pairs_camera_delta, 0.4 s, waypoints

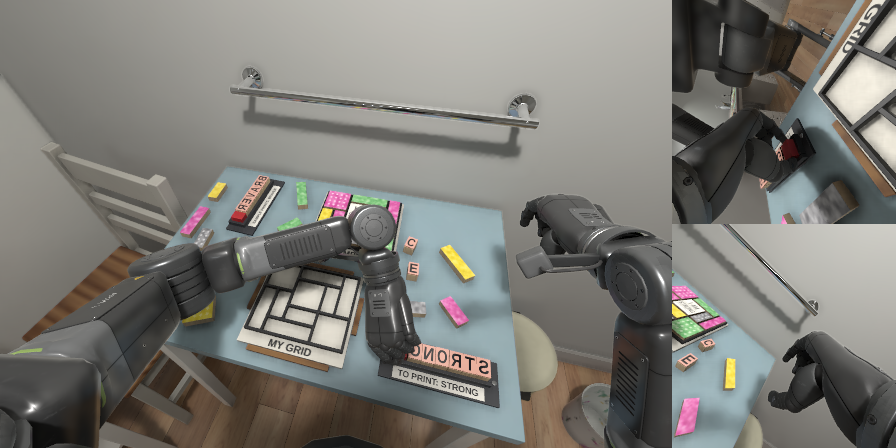R 301 26 500, 8 38 92, 7 -93 37, 34, tips 14 13 124, 15 80 125, 7 44 74, -10 40 66, -21 39 60. L 111 211 552, 49 66 57, 24 -73 64, 14, tips 16 -27 124, 16 -66 125, 7 -45 63, -10 -43 56, -22 -42 51. Base. Camera 588, -2 -66 -75

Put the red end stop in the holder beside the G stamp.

R: position x=+0 y=+0 z=+0 grip=-1 index index_x=+0 index_y=+0 index_z=+0 middle middle_x=+0 middle_y=+0 middle_z=+0 ring ring_x=+0 ring_y=+0 ring_z=+0 little little_x=+0 little_y=+0 little_z=+0 | L: position x=+0 y=+1 z=+2 rotation rx=+0.1 ry=-0.1 rz=+0.1 grip=-3 thumb thumb_x=+0 thumb_y=+1 thumb_z=+0 index index_x=+0 index_y=-1 index_z=+0 middle middle_x=+0 middle_y=+0 middle_z=+0 ring ring_x=+0 ring_y=+1 ring_z=+0 little little_x=+1 little_y=+0 little_z=+1 | base forward=+0 left=+0 turn_left=+0.0
